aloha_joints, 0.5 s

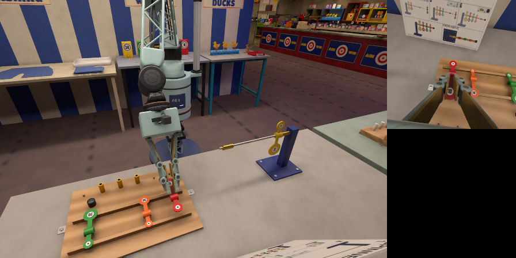R joints 20 50 94 75 11 -91, 1014 -288 71, 57 0 -82, -1 -100 0, 11. Torso joints 143. Camera 1449 -385 547, -80 31 -52, 36 93 1
[0.348, 0.867, 1.638, 1.312, 0.200, -1.588, 0.06, 0.143]

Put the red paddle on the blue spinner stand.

[0.259, 0.724, 1.701, 0.569, 0.231, -0.773, 0.00, 0.143]
